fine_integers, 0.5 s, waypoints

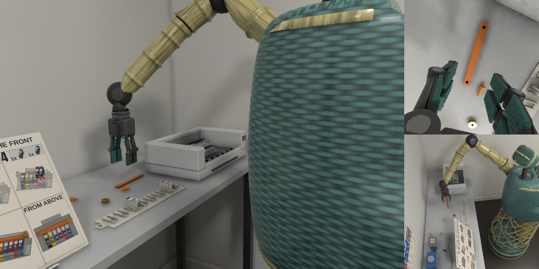R 774 -110 99, 0 0 -100, -99 -15 0, 56. Base. Camera -109 667 409, 56 -81 -20, -82 -57 -2
77360,-11008,9927,23871,-20424,-25,5565,0,0,0

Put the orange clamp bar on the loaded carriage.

77540,-12014,6680,23975,-20325,-30,3363,3,2,2
